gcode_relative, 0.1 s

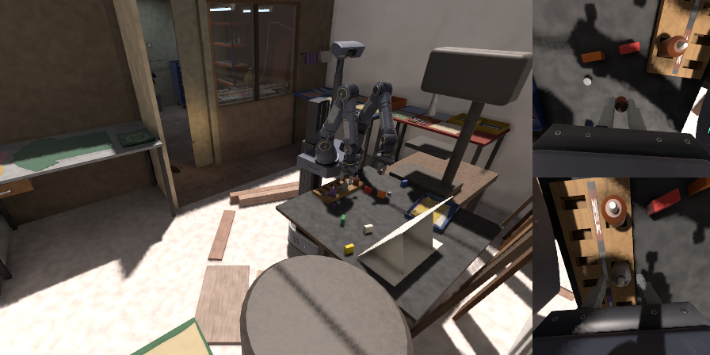R 266 -218 890, 0 0 -100, 99 -12 0, 52. L 382 -12 926, 0 0 -100, -100 7 0, 20. Base. Camera 989 -1538 1759, -64 58 -51, 67 74 0

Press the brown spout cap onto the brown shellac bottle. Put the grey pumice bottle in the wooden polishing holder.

T1 G91 G1 X3.7 Y-4.8 Z8.1 A0.2 B-0.1 C-2.0 S52.5
T2 G91 G1 X0.0 Y0.0 Z0.0 A0.0 B0.0 C0.0 S14.4
